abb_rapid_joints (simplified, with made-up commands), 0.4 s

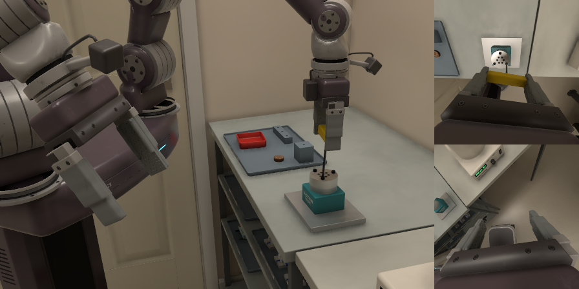R joints 27 -19 7 144 39 30 118, 322 -245 280, 47 11 -87, 8 -99 -8, 94. L joints 2 16 26 92 0 47 -155, 453 203 183, -1 0 -100, 45 -90 -1, 75. Torso joints 697. Base. Camera 601 -594 503, -41 83 -38, 91 41 -7
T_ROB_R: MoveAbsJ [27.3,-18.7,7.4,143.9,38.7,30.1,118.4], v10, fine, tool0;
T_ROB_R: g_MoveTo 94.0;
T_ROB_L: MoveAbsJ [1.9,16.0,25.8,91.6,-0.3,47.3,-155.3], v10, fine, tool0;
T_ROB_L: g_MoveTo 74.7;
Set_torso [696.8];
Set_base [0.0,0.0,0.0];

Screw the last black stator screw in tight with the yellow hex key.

T_ROB_R: MoveAbsJ [27.2,-18.7,7.4,143.9,38.6,30.1,118.5], v10, fine, tool0;
T_ROB_L: MoveAbsJ [2.2,15.6,25.3,91.4,0.3,48.5,-148.4], v20, fine, tool0;
T_ROB_L: g_MoveTo 64.8;
Set_base [-0.1,0.1,0.0];
